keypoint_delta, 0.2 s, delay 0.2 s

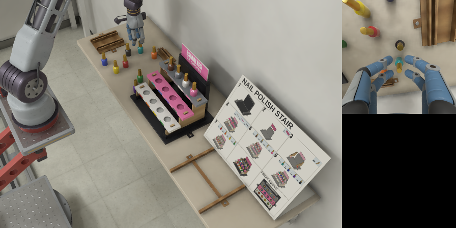R -157 1131 1405, 0 100 0, -37 0 93, 24, tips 18 -20 147, 18 20 147, -18 21 147, -18 -21 146. Base. Camera 1215, 0 77 64, 100 -1 0

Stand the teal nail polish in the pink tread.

R501518501495501515507501486t500508500i500491500m500492500r500508500 B500500500
